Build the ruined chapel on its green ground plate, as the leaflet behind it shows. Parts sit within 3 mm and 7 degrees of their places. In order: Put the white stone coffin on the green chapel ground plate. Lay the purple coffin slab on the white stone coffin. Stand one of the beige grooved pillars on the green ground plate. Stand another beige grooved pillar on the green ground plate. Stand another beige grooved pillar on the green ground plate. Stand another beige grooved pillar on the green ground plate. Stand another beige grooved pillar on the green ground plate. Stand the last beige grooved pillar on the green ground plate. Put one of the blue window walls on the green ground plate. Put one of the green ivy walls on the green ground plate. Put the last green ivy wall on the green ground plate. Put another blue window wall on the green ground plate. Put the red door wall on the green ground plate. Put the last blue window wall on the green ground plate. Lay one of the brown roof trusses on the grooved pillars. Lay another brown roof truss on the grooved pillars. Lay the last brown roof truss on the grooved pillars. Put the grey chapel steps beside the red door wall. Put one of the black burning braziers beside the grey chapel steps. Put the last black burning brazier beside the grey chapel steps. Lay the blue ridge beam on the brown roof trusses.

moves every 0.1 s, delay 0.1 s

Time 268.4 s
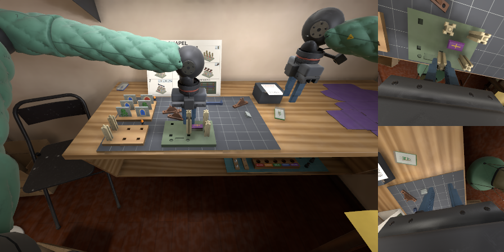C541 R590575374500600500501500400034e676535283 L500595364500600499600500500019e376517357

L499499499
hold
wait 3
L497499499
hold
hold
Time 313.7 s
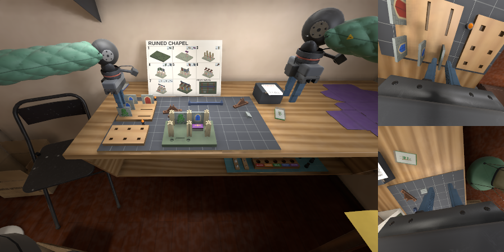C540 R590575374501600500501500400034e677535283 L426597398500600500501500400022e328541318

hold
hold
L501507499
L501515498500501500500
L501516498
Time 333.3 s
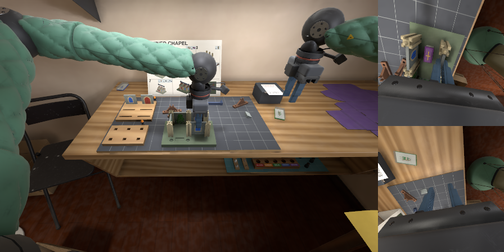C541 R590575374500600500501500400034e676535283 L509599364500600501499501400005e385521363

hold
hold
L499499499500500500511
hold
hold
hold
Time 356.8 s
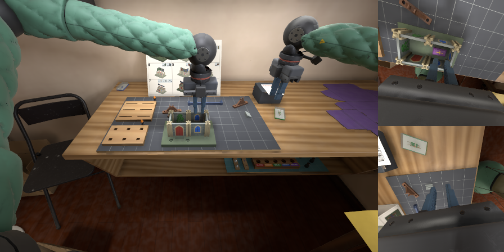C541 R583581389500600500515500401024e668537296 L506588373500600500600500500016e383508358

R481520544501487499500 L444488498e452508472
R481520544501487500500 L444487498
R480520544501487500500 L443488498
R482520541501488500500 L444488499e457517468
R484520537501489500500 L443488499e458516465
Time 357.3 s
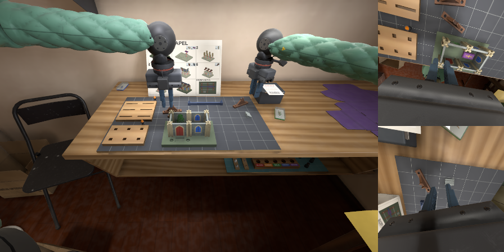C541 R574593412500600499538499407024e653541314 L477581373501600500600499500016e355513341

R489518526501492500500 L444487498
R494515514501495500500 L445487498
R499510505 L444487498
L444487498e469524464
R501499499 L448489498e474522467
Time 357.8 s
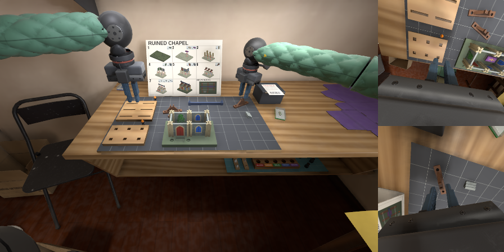C541 R569602424500600500549500413024e645546323 L448575373501600500600499500016e333525319

L451491498e478523470
L462497499e484520478
L479504499e493511490
L492506500
hold
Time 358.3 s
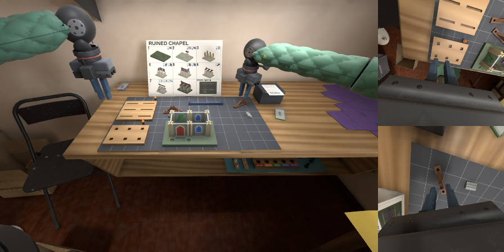C541 R569602425500600500549500413024e645546323 L426574373501600500600499500016e321536304

L500499499
L500498498
hold
hold
hold
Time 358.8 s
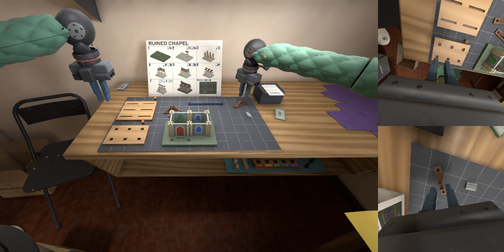C541 R569602425500600500549500413024e645546323 L425575373500600500600500500016e321537303

L503498499
L504498499
hold
hold
hold
R500510499
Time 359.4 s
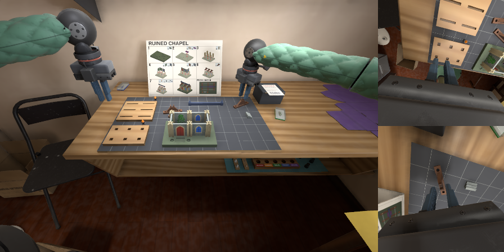C541 R569602425500600500549500413024e645546323 L426575373500600500600500500016e321537304

R501520499
R501523499
R501517500
R500509499
hold
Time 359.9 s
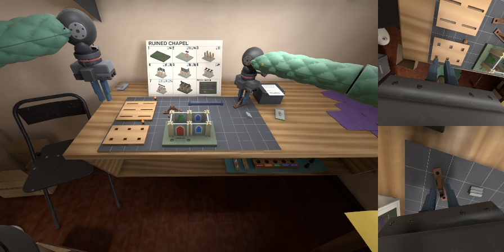C541 R569611425500600500549500413024e645551323 L426575373500600500600500500016e321536304

hold
R501498499500500500476
hold
hold
hold
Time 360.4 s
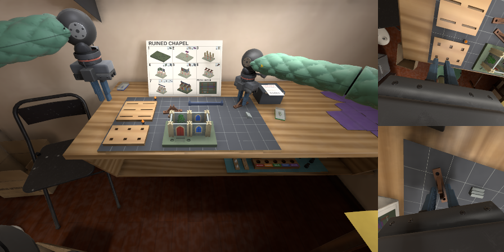C541 R569612425500600500549500413018e645551323 L426575373500600500600500500016e321537304

hold
hold
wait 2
R497487495500497500500
R493476491500494500500
R484471482500488500500
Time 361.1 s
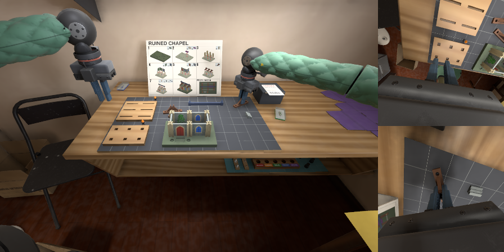C541 R568609424500600500552500414007e645550323 L426575373500600500600500500016e321537303

R476474473500483500500
R470478467500481500500
R469483466500481500500
R467485464500480501500e494493504
R468485464499480501500
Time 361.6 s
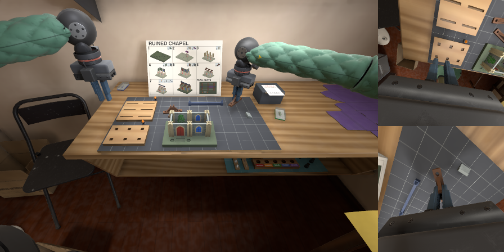C541 R554598410501600501575500434007e646545322 L426575373500600500600500500016e321537304

R468485465499480500500
R467485465500480500500
R467486464500481500500
R469486465499481500500
R468486464499480500500
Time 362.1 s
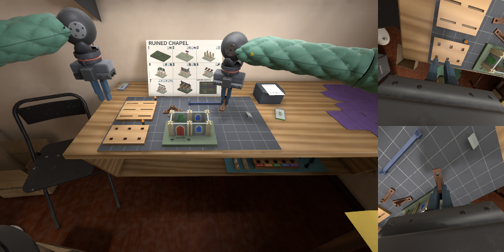C541 R537590391500600501594500465007e644541323 L426575373500600500600500500016e321536304

R468486465500481500500
R469488466500481500500e486496510
R473491469500483501500e486495509
R481498478500488501500e489502508
R490504488500494500500e491506507
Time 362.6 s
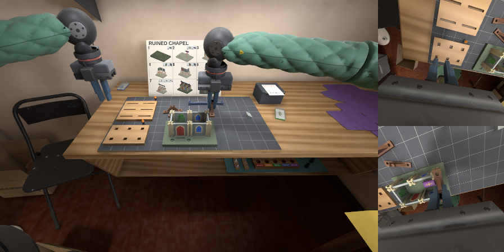C541 R521585375500600501600500497007e638537327 L426575373500600500600500500016e322536304

R497505495
hold
hold
hold
hold
hold
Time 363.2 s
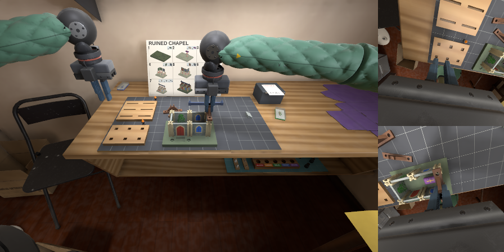C541 R519587373500600501600500500007e637538328 L426575373500600500600500500016e322536304

R500500499
R500501499499500501500
R500503499
R501505499
R501506499
R501505499
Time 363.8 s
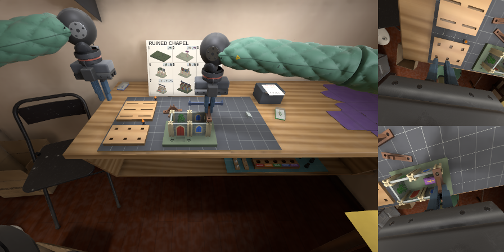C541 R519589373500600500600500500007e637539329 L426575373500600500600500500016e322536304

R501503499
R501502498
hold
hold
hold
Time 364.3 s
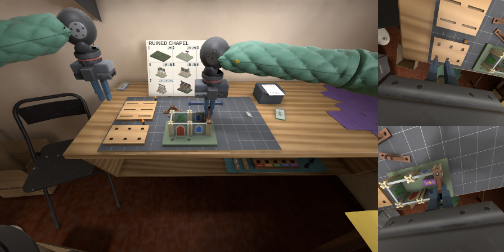C541 R519591373500600500600500500007e637541329 L426575373500600500600500500016e322536304

R500499499500500500511
hold
hold
R501499499
R501497499 L502499499500499500508
R501487499 L511502502500494500500
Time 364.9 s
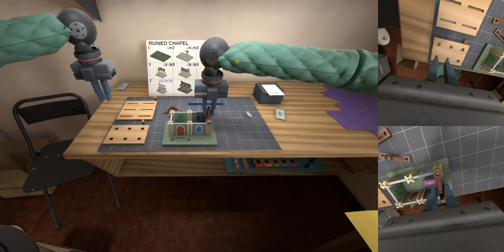C541 R519591373500600500600500500018e637541329 L426575373500600500600500500016e322536304

R502475499 L521506507500488501500
R509466499 L529509510500484501500
R520464499 L533511511500483500500e521481530
R534471499e520489483 L534511511501482500500
R546482499e530496476 L534510511501481500500
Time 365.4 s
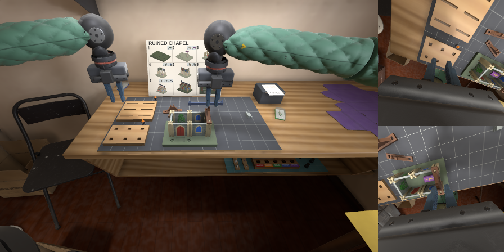C541 R523579373500600500600500500018e639535326 L437579377500600499598500521024e328530314

R552491499 L533511511500481500500
R554493499 L534512513500481499500
R553494499 L534511513500481499500
R553494499e529506471 L533511512501481500500
R551494499e525502472 L533510512501482500500
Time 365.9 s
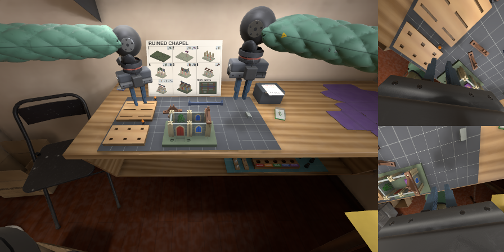C541 R548574374499600500600501500018e657535310 L454586384500600499585500553024e341522329

R551494499 L533511511501482500500
R547496499 L533511512500482500500e533490529
R540499499 L533511512500482500500e535492529
R525504500 L533512512500481500500e536493528
R511509499 L533513512501481500500e537496528
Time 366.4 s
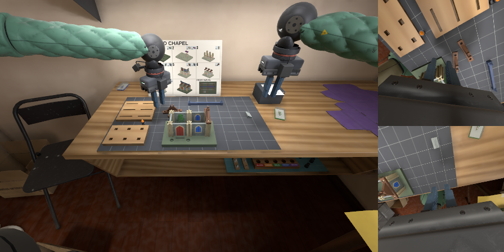C541 R573572374499600500600501500018e669537295 L471592391500600499563501578024e356517343

R501507499 L531513512501482499500e534498525
R499501499 L529514510501483499500
L519513506500488500500
L509511502500495500500
L503506500
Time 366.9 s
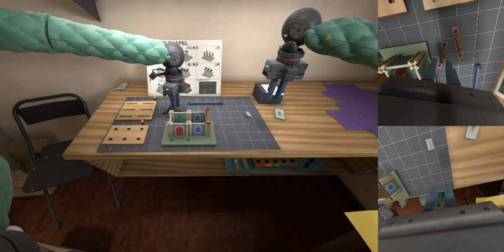C541 R575575374499600500600501500018e670538293 L486600396499600499536501593024e370515353

hold
hold
hold
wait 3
R499499499 L499499500
L498499500
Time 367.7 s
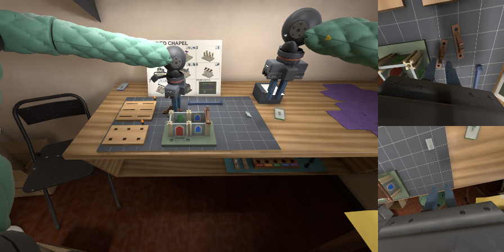C541 R575575374499600500600501500018e671538293 L486602397500600500535500594024e371516354

R499499499 L499499499500499500500
hold
hold
L500510499
L500520499
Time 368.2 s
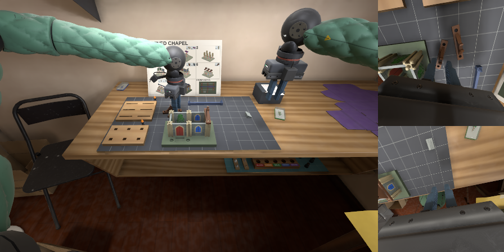C541 R575575374500600500600500500018e670538293 L486602397500600500534500594024e371516354

L500523499e507510508
L500517499
L500508498
hold
hold
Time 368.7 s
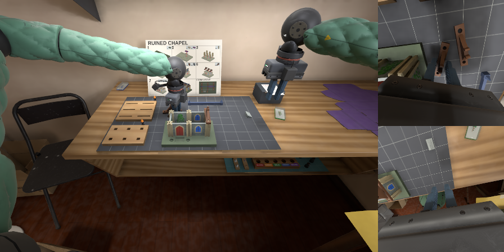C541 R575575374499600500600501500018e670538293 L486611397500600499534501594024e372519355

L499498500501500500476
hold
hold
hold
hold
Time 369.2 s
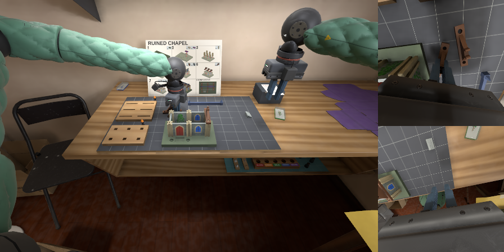C541 R575575374499600500600501500018e670538293 L486611397500600500534500594008e372519355

hold
L500486499
L500473499
L500461498e501487496
L500458498e502485496
L501461497500505500500e503488497
